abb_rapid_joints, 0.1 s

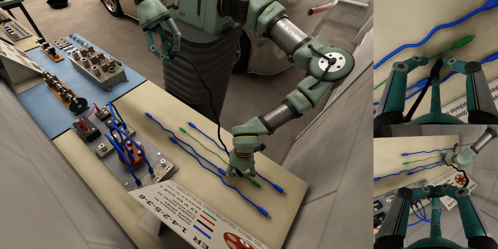R joints 107 9 -86 104 124 -68 62, 388 175 1231, -2 57 -82, 60 66 44, 8, tips 0 -10 143, 7 0 141, -17 9 146. L joints 75 73 -112 96 92 -73 -33, 377 523 851, -4 17 -98, -8 98 17, 35, tips 0 26 147, 22 -13 147, -21 -12 147. Torso joints 470. Base. Camera 733 536 1535, -46 -39 -80, -66 75 2
T_ROB_R: MoveAbsJ [107.2,8.5,-85.7,103.5,124.1,-67.8,62.0], vmax, fine, tool0;
T_ROB_R: g_MoveTo 8.4;
T_ROB_R: Set_thumb [0.0,-10.4,142.6];
T_ROB_R: Set_index [6.6,-0.2,140.7];
T_ROB_R: Set_middle [-17.1,9.4,146.2];
T_ROB_L: MoveAbsJ [75.4,72.6,-112.0,95.9,91.5,-72.5,-33.1], vmax, fine, tool0;
T_ROB_L: g_MoveTo 34.7;
T_ROB_L: Set_thumb [0.0,25.8,146.8];
T_ROB_L: Set_index [22.1,-12.9,146.6];
T_ROB_L: Set_middle [-21.3,-12.3,147.0];
Set_torso [470.2];
Set_base [0.0,0.0,0.0];

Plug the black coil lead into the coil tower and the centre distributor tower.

T_ROB_R: MoveAbsJ [107.2,8.6,-85.6,103.6,124.0,-67.8,62.0], vmax, fine, tool0;
T_ROB_R: g_MoveTo 0.0;
T_ROB_R: Set_thumb [0.0,2.6,134.6];
T_ROB_R: Set_index [-11.3,-2.4,129.6];
T_ROB_R: Set_middle [9.6,-10.7,126.2];
T_ROB_L: g_MoveTo 24.4;
T_ROB_L: Set_thumb [0.0,19.8,146.8];
T_ROB_L: Set_index [18.0,-10.4,146.8];
T_ROB_L: Set_middle [-16.3,-9.3,147.0];
Set_base [0.1,-0.2,0.0];
